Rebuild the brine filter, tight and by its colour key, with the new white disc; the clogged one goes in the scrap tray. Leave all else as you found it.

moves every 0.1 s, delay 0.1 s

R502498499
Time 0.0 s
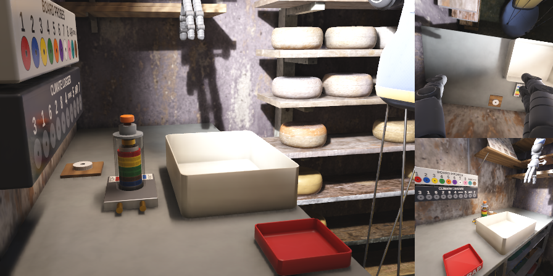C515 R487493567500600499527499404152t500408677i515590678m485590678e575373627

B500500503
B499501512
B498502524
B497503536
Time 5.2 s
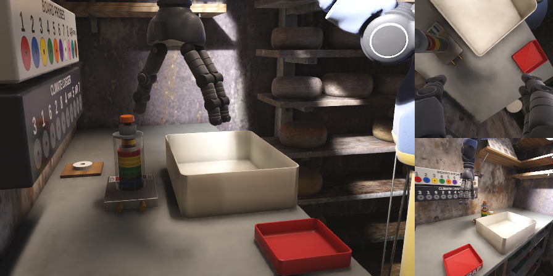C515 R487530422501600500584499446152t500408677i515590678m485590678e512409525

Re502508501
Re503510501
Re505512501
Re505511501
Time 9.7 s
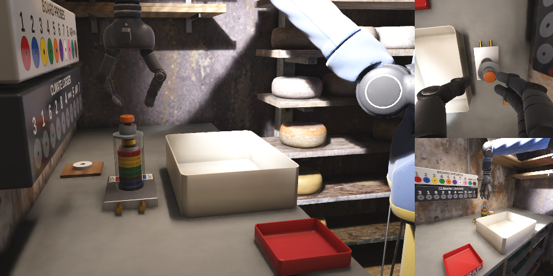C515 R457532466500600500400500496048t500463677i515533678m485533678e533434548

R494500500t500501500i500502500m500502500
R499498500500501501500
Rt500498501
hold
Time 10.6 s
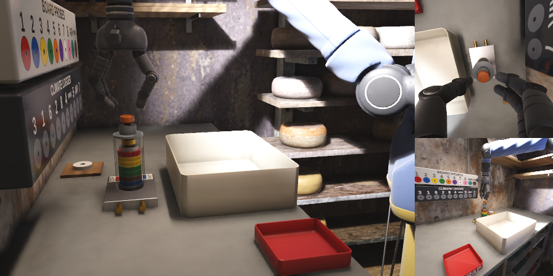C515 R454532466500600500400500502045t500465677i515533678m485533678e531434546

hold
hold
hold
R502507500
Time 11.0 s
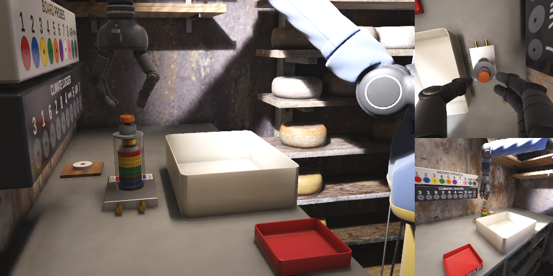C515 R454532466500600500400500502045t500465677i515533678m485533678e531434547

R503516500t500508498i500495499m500495499
R503520500t500503500i500498500m500498500
R503518500t500508498i500494499m500494499
R503511501t500518495i500486497m500486497
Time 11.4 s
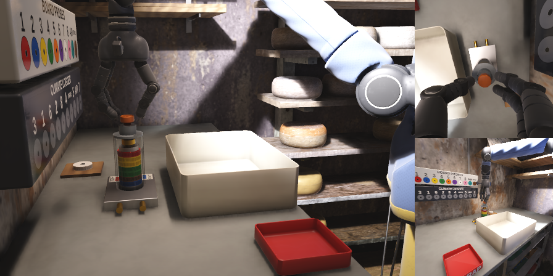C515 R454539466500600500400500502038t500469676i515530677m485530677e529438548

Rt500502500i500499500m500499500
Rt500494502i500503501m500503501
Rt500489503i500507502m500507502
Rt500494502m500504502
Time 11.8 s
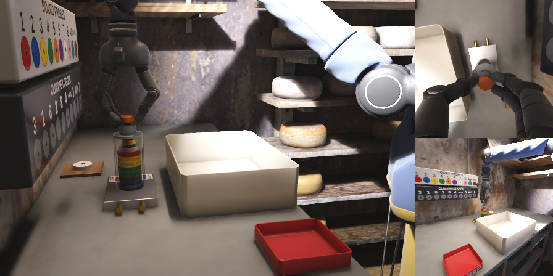C515 R455541466500600500400500502033t500472676i515527677m485528677e528439549

Rm500501501
R502498500t500505500i500496500m500495500
hold
Rt500506500m500494500
Rt500505500i500496501m500495500
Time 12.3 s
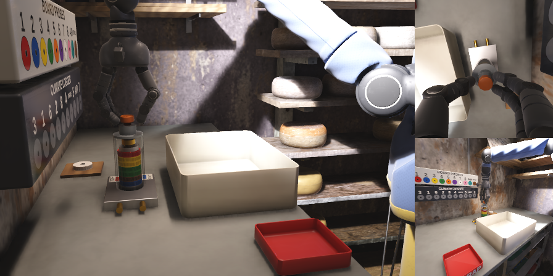C515 R455541466500600500400500502033t500472677i515527678m485527678e528439549

Rt500505500i500496501m500495500
Rt500505500i500496500m500500499
Rt500505500i500494500
Rt500501500i500499500m500498500
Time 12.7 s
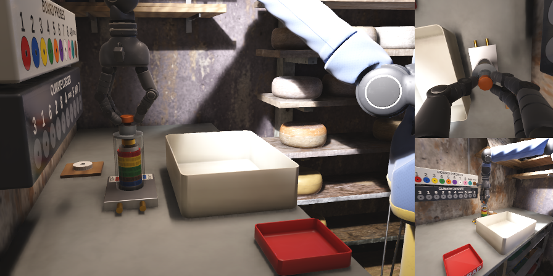C515 R455541466500600500400500502024t500477677i515523678m485524678e528439549

Rt500508497i500493498m500491498
Rt500514494i500488495m500486496
R501499500500498500500t500515494i500487495m500486496
R501498500500494500500t500515494
R501498500500489500500
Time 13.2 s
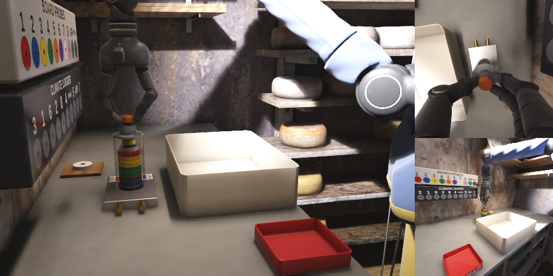C515 R455541466500600500400500500020t500479676i515521678m485522678e528439549

R501498500500485500500
R501498501500475500500t500516494i500488496m500487496e503493494
R501498501500461500500t500519492i500486495m500485495
R501498500500452500500t500521490i500484494m500483494
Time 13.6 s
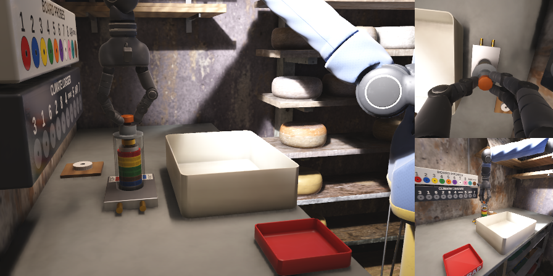C515 R455541467500600500405500470020t500479677i515521678m485522678e529437548

R501498500500449500500e509487489
R501498500500448500500
R501498500500448500500t500522491i500485495e510486486
R500498499500448500500
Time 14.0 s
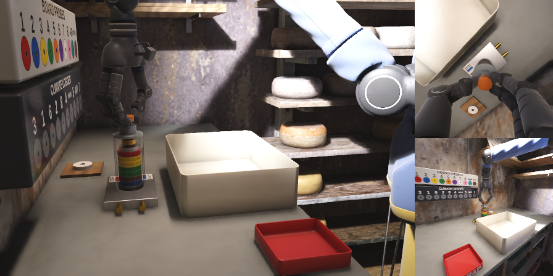C515 R455541467500600501450501414019t500479676i515520677m485521678e534431544

R500498499500448500500
R501498499499448499500e509486484
R501498499500448499500
R501498498500447500500
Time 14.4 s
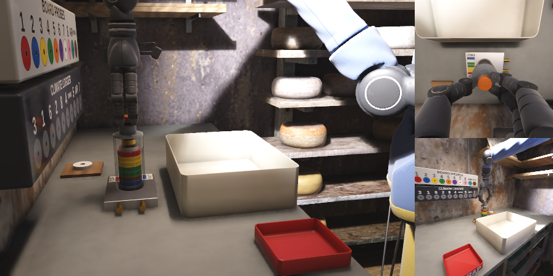C515 R454541467500600500522500402019t500478676i515519678m485521678e539424538

R501498498499446500500
R501498498499445500500i500487495m500486495e510487481
R502498497500446500500e508489482
R502498497500449500500e502496490
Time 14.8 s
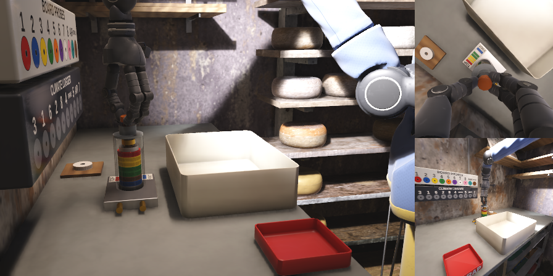C515 R454541467500600500585500447019t500478677i515519678m485521678e544417530

R502498497499450500500e498501498
R503498497499450500500e496502500
R503498497500450500500e495503500
R503498497500451500500e495503500
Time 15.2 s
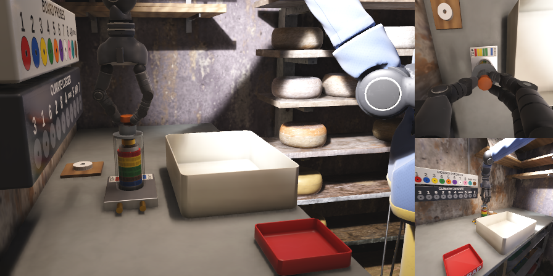C515 R453541467500600500599500516019t500478677i515519678m485521678e546416528

R504498497500451500500e496503500
R504498497500450500500e495503500
R504498498500450499500e495503500
R504498498500451499500e495503500
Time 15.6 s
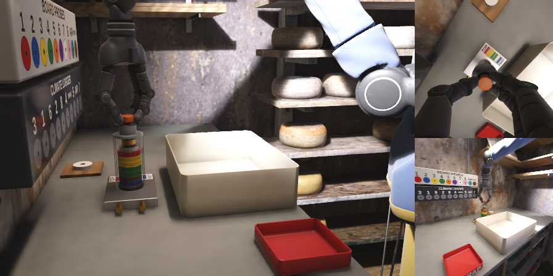C515 R453541466500600500563500577019t500479676i515520678m485521678e546416528

R505498498500451500500e496503500
R505498499500450500500e496503501
R505498500500450499500i500484494m500483494e496503501
R504498500500450499500e496503500
